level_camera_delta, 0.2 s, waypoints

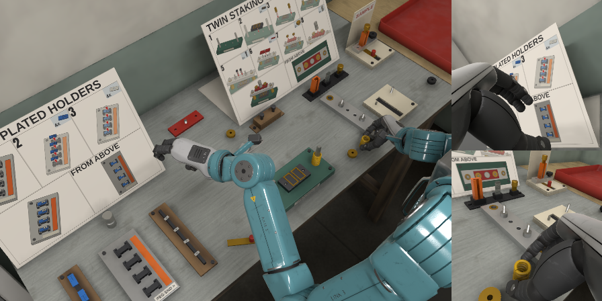R 354 974 745, -50 85 18, 34 0 94, 17, tips 15 24 125, 15 69 125, 7 43 74. L -127 836 591, -42 84 35, 84 50 -20, 49, tips 15 -15 124, 21 -79 125, 4 -79 125. Base. Camera 1006, -2 81 59, 100 2 0

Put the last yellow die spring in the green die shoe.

R500500500500500500495t500505500i500496500m500500500 L500500500500500500501t500500500i500500500m500500500 B500500500
